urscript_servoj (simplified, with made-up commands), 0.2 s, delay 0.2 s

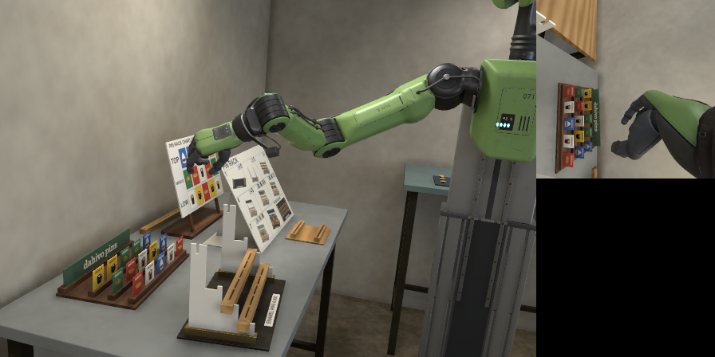R joints 24 57 82 -89 13, 447 -679 307, -41 -53 -74, 73 -67 8, 19, tips 20 20 125, 21 72 126, 5 38 105, -10 37 103. Torso joints 788. Base. Camera 1407 -149 552, -91 -34 -23, -36 93 7
servoj([0.4272, 0.9922, 1.4287, -1.5474, 0.2240])
rq_move(204)
set_thumb([0.020, 0.020, 0.125])
set_index([0.021, 0.072, 0.126])
set_middle([0.005, 0.038, 0.105])
set_ring([-0.010, 0.037, 0.103])
set_torso([0.788])
set_base([0.000, 0.000, 0.0000])

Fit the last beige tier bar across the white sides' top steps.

rq_move(214)
set_index([0.021, 0.071, 0.126])
set_middle([0.006, 0.030, 0.091])
set_ring([-0.008, 0.025, 0.086])
set_base([0.000, 0.000, 0.0005])
